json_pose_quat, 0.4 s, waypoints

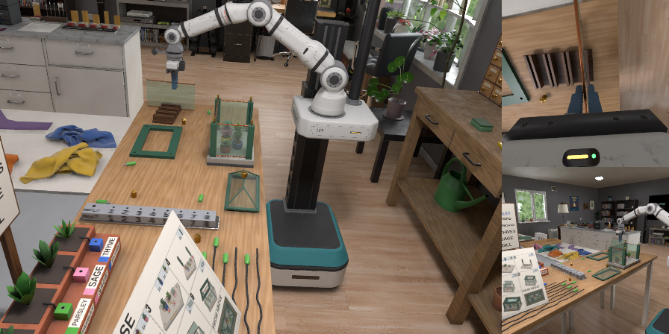R -30 -681 120, -2 -1 -100, -100 9 2, 9. Base. Camera 1712 -427 733, -86 6 -50, 2 100 8
{"arm": {"position": [-0.030, -0.681, 0.120], "rotation": [0.009, 0.674, -0.738, -0.004], "gripper": 0.009}, "base": [0.000, 0.000, 0.000]}

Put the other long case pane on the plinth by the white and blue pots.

{"arm": {"position": [-0.030, -0.682, 0.125], "rotation": [0.010, 0.674, -0.738, -0.004], "gripper": 0.000}}
